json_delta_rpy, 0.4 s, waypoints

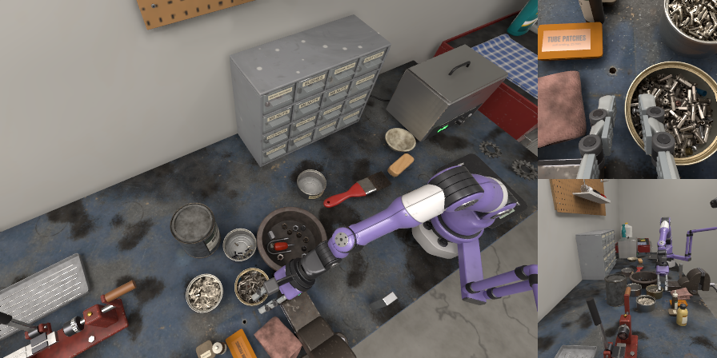R 428 308 42, 53 48 -70, 71 -70 5, 19. Camera 404 399 748, 11 -50 -86, -97 -26 2

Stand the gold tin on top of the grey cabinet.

{"arm": {"position": {"x": 0.0, "y": 0.1, "z": -0.1}, "grip": 0.00}}
